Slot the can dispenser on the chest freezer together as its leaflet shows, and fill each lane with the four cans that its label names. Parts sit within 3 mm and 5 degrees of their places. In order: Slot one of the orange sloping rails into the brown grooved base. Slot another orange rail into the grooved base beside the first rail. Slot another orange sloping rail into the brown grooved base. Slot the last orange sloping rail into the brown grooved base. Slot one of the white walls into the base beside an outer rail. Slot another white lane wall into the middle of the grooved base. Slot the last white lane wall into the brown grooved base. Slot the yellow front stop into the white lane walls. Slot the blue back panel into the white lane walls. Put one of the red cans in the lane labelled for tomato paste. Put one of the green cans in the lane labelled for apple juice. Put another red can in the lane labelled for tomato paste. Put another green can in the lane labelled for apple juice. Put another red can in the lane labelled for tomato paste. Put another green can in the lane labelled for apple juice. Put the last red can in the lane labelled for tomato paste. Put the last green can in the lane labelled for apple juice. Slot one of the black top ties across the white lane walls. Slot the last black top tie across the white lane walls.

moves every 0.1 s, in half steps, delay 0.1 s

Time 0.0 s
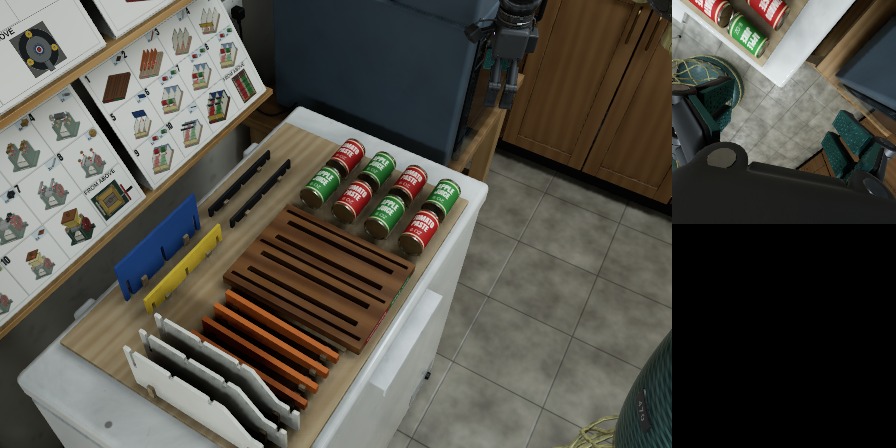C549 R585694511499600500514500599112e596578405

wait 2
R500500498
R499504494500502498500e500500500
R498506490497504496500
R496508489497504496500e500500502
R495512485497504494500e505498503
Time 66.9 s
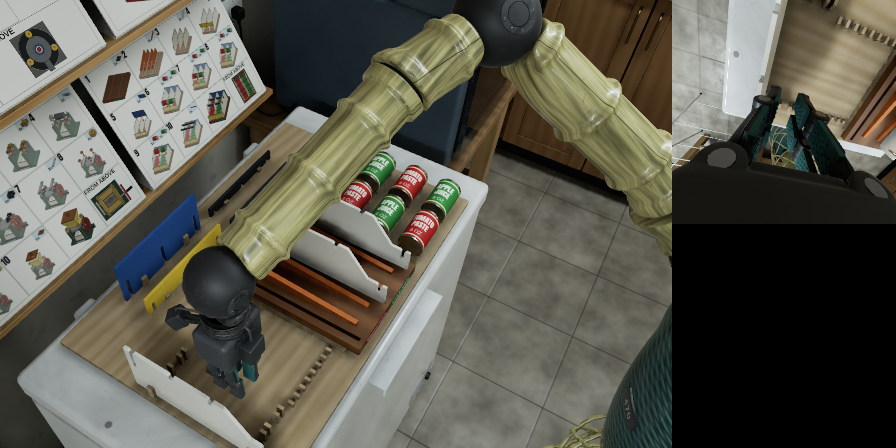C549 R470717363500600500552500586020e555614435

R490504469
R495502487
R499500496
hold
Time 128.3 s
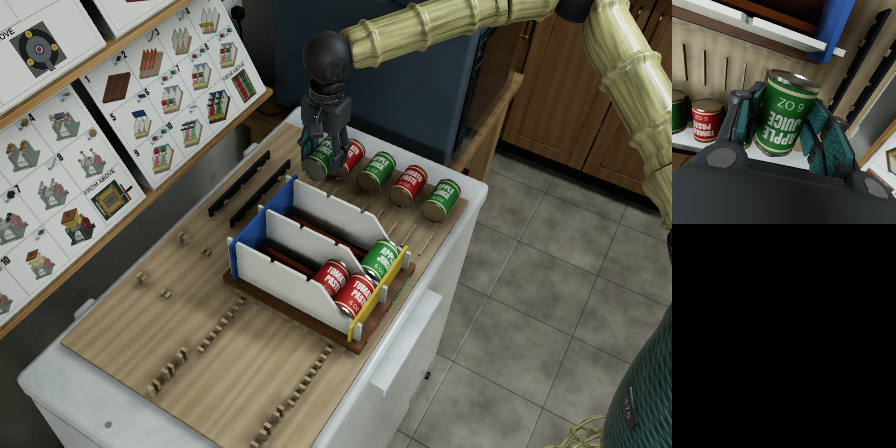C549 R503720487499600500414500552053e617648522

R515466432e496478491
R521484417e492480489
R524492404e487480486
R525496399498500500500e483480485
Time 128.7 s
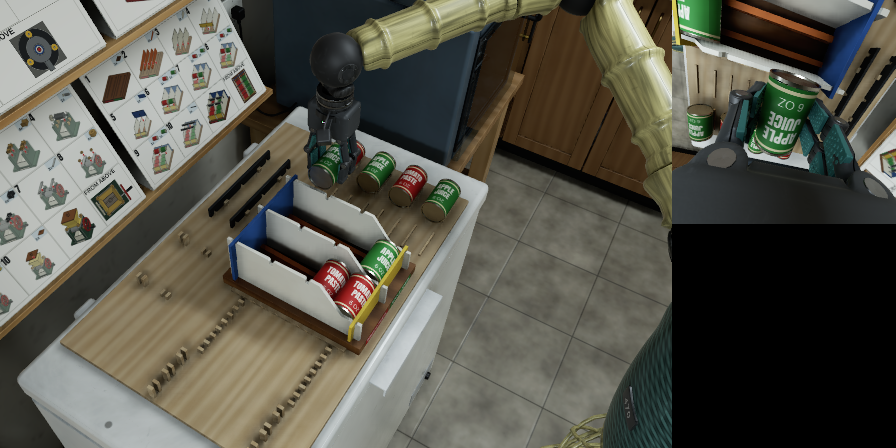C549 R506713474500600500414500552053e616642520

R524498402e480478483
R522500412e480480483
R519504427
R512506449
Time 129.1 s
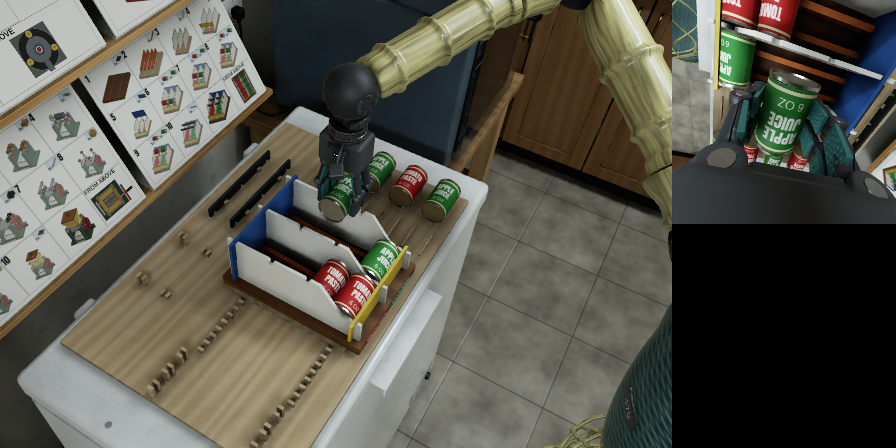C549 R511713452499600500414500552053e612638516

R506508470
R504506487
hold
hold
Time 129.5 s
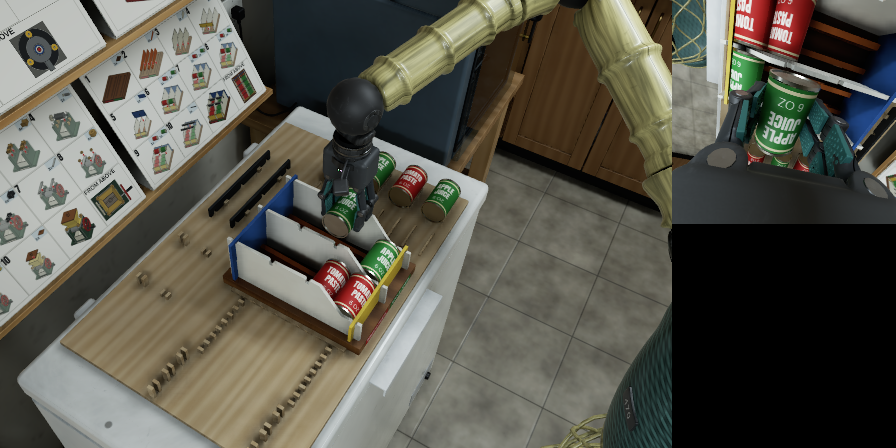C549 R513715446500600499414500552053e610636514

hold
R500502498
R497508496
R498514498
R500518498
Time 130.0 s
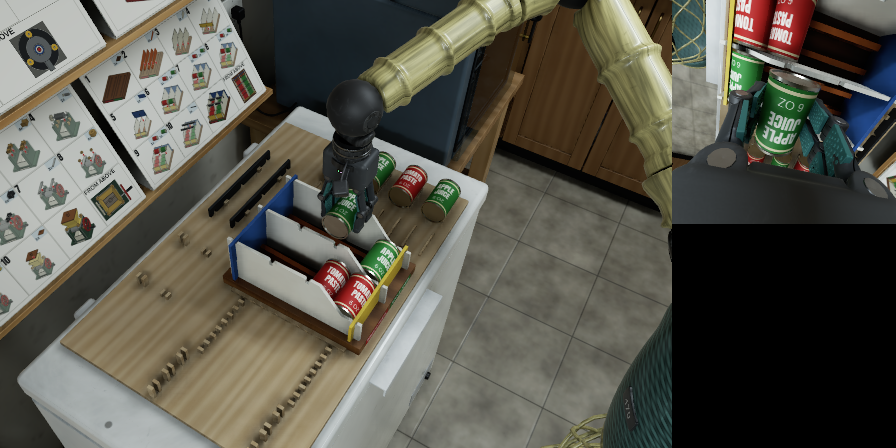C549 R513716446500600499414500552053e609636514

R502530498
R502540498e491518506
R500548498
R500550500
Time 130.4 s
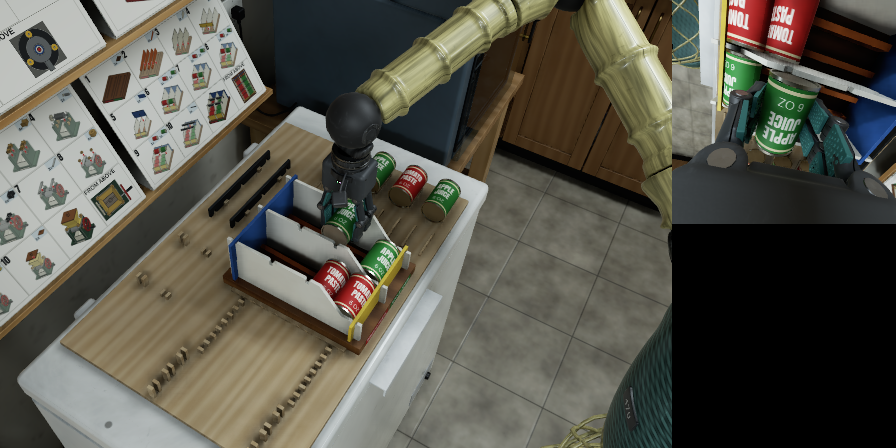C549 R513721446500600499414500552053e608638515

R502550498
R502548498
R502540498
R502528498e494516503
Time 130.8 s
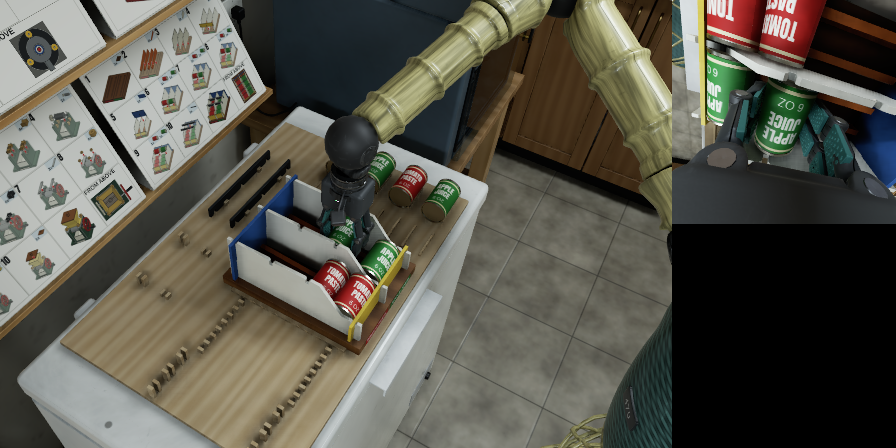C549 R512734446500600499414500552053e605641515

R500516498
R500508498
hold
hold
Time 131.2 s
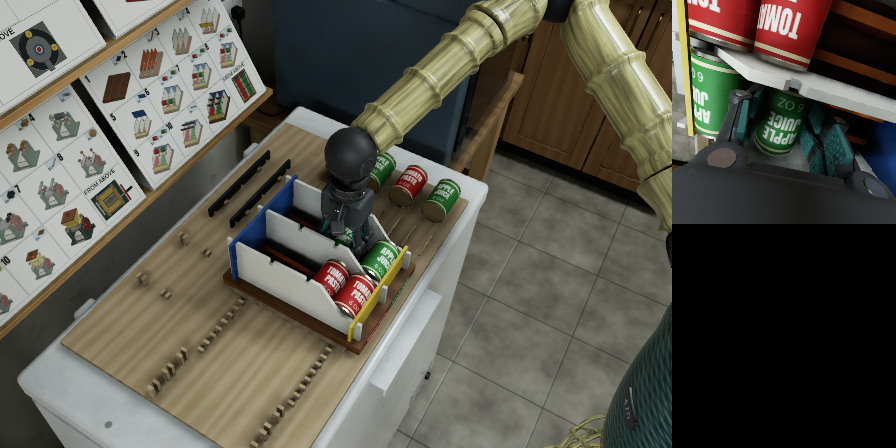C549 R512739446500600499414500552053e604643515

hold
R500500498500500500510
R500500498500500500507
hold
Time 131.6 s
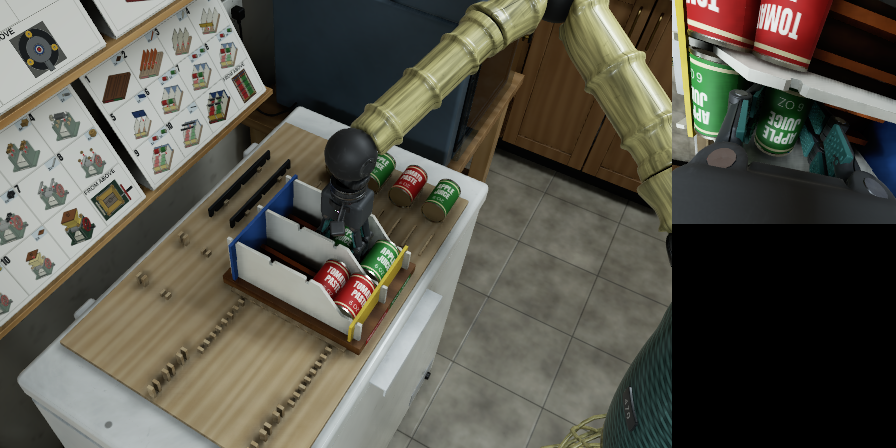C549 R512739446500600499415500552054e603643515

hold
hold
hold
R502480500
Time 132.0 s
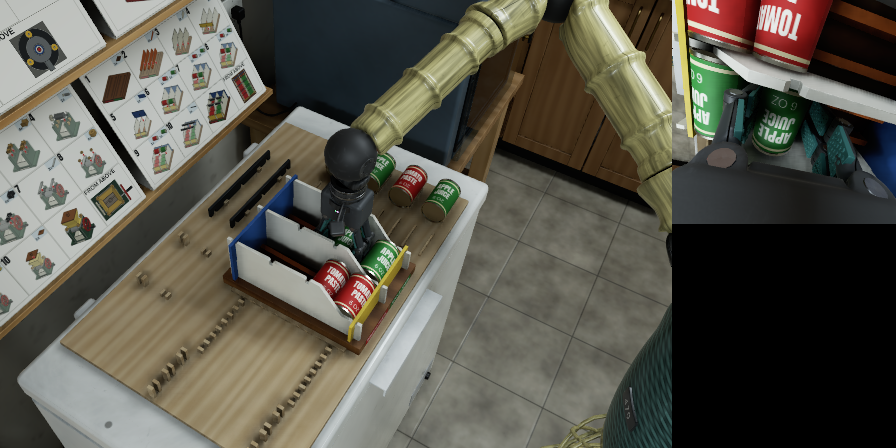C549 R512739446500600499414500552060e603643515

R502458500
R500442498
R500436500e516484501
R503432504e521486504
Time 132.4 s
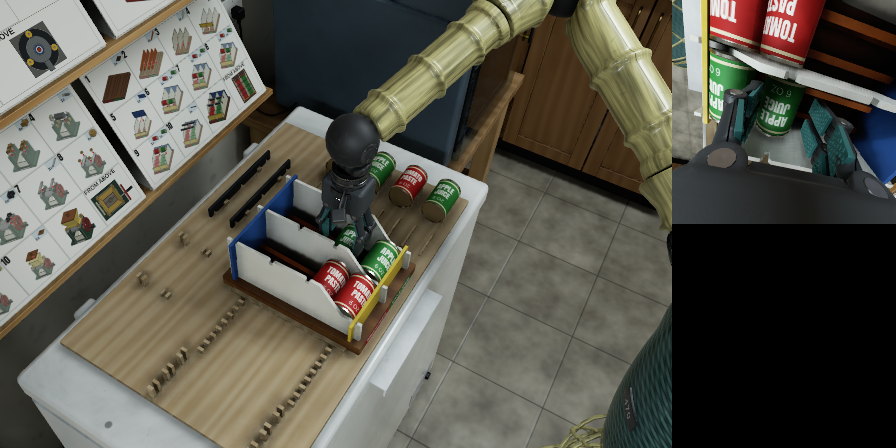C549 R512730446499600499414500552060e606641515

R508432511500500500507e527486505
R519444527e540496515
R533462547e556510526
R547482566e570530537
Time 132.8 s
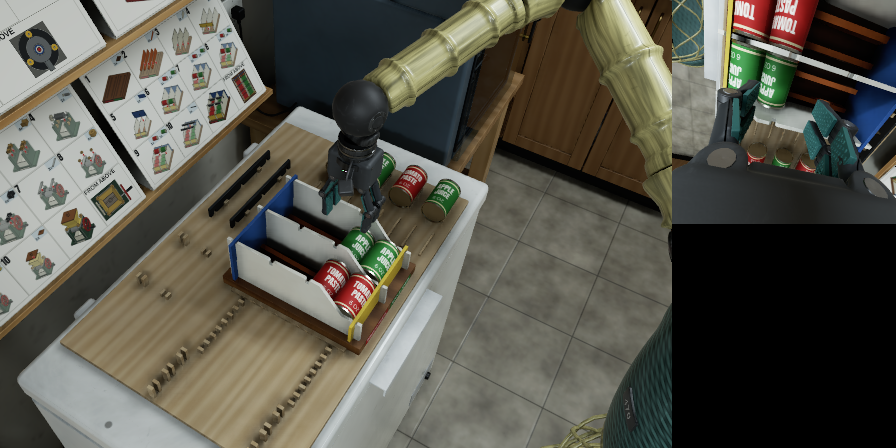C549 R516717450499600499414500552067e612638517

R558500578e584548545
R559516582502500498500e584560545
R558528580
R558536578
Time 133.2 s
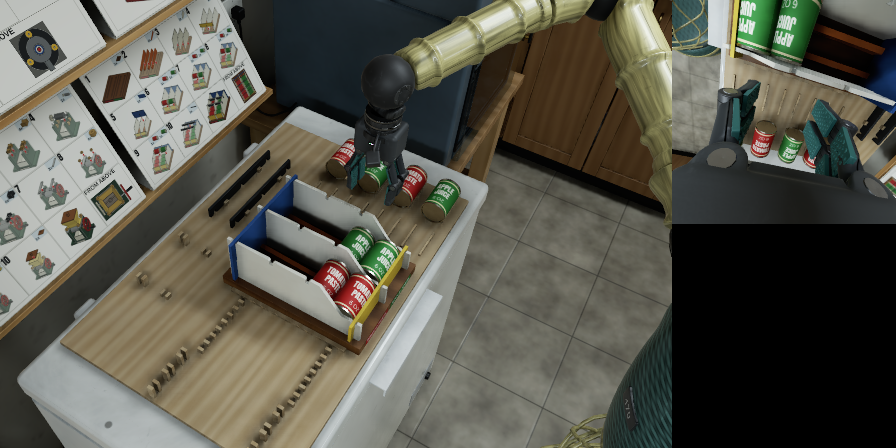C549 R528718467499600499414500552067e630648526

R558540578
R556540579
R555540575
R547534564
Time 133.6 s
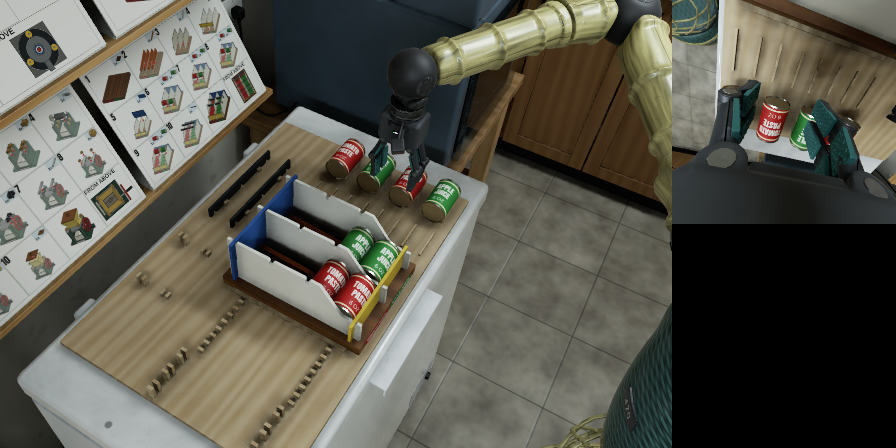C549 R540726484499600499414500552067e648666533

R539528554
R528520537
R516512521
R508506509
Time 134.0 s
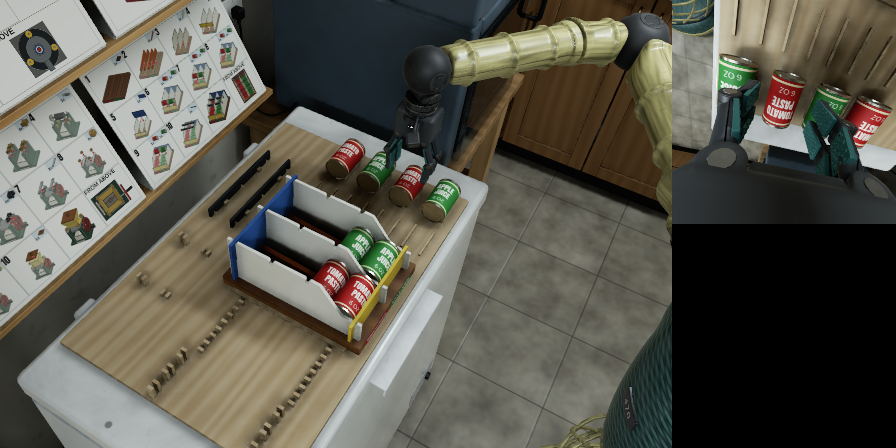C549 R547731495499600499414500552067e660682536

R502502502
R500500500502500500500
hold
R500502498
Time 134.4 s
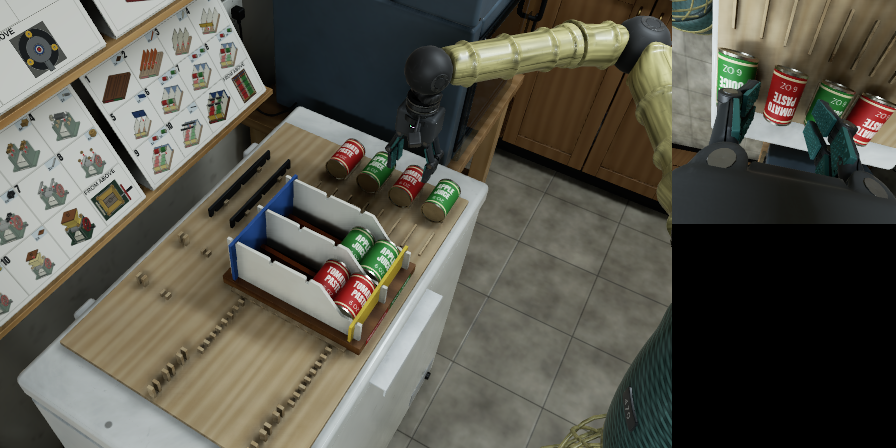C549 R548732496500600500414500552067e661684536

R500516498
R500534500
R500550502
R500558502
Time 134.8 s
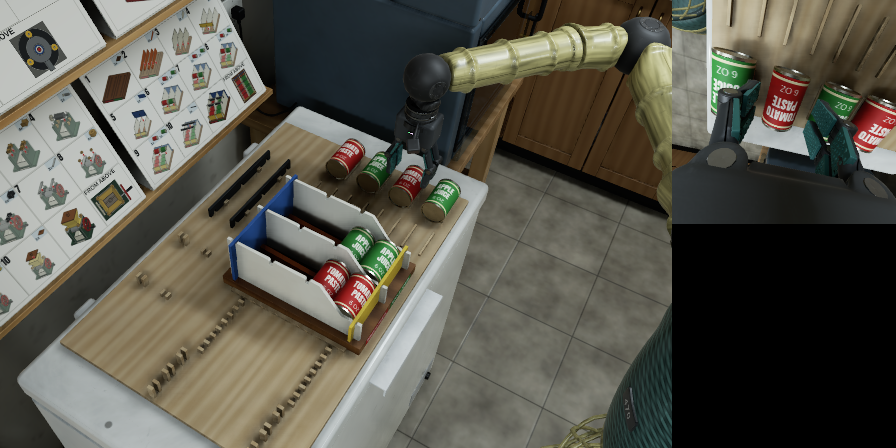C549 R548736496500600500414500552067e661684536

R500550500
R500534498
R502520498
hold
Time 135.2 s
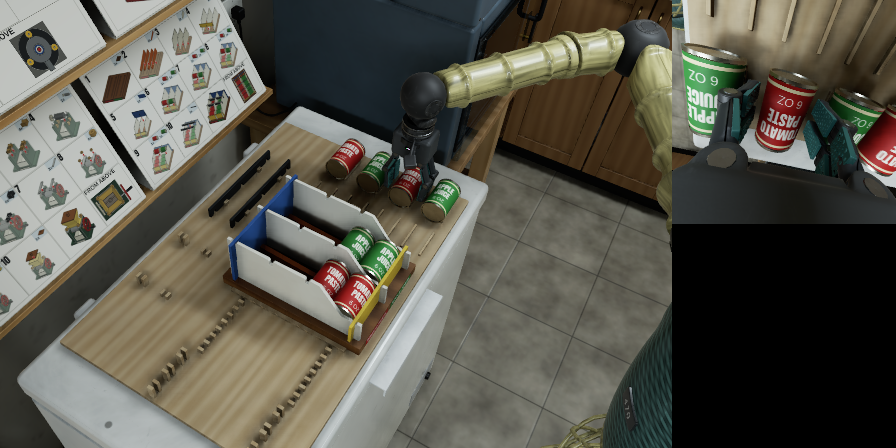C549 R548747496500600500414500552067e661686536

R500502500
R500500498500500500460
R500500498500500500460
R500498498500500500460
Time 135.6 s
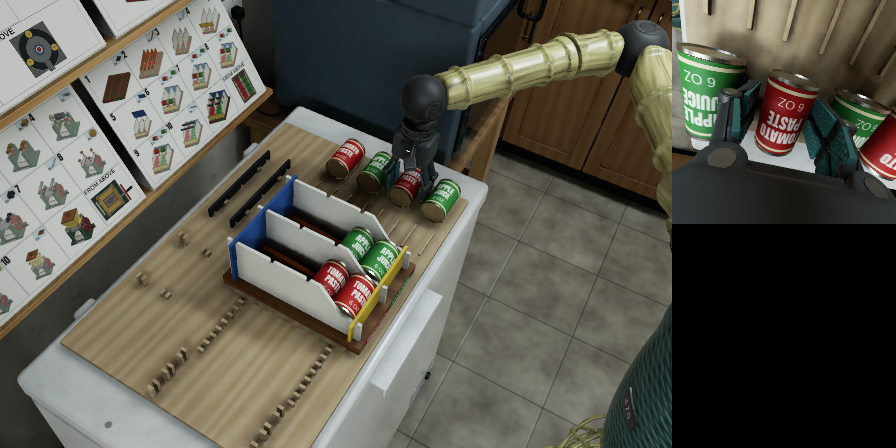C549 R548748496500600500414500552061e661686536

R500498500500500500460
R500498500500500500490
R500498498500500500490
R500498498502500500490
hold
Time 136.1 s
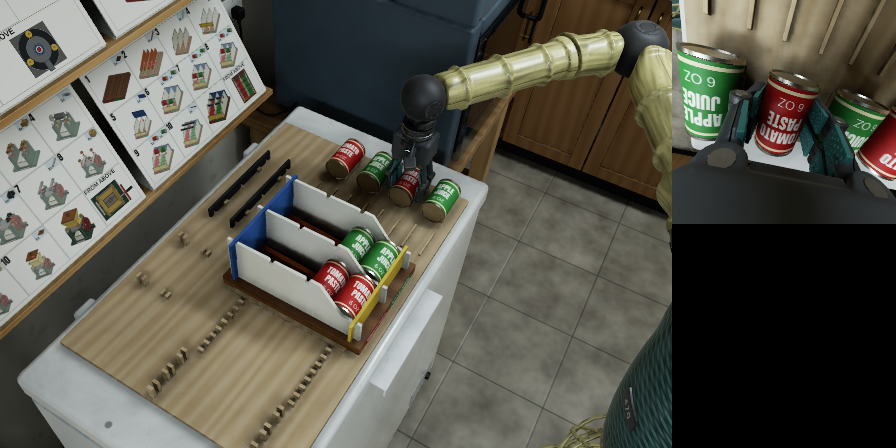C549 R548748496500600500414500552053e661686536

hold
hold
hold
R502480498
R502460498
